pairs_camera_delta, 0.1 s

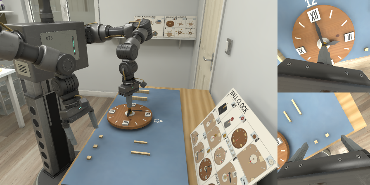R -210 160 737, 29 93 24, -47 35 -81, 110. L -50 68 1013, 0 92 40, -64 31 -71, 0. Camera 566, 0 -92 -40

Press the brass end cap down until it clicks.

R: position x=+2 y=+2 z=-1 rotation rx=+0.1 ry=-0.1 rz=+0.2 | L: position x=+1 y=+14 z=+7 rotation rx=+0.4 ry=-0.1 rz=+0.3
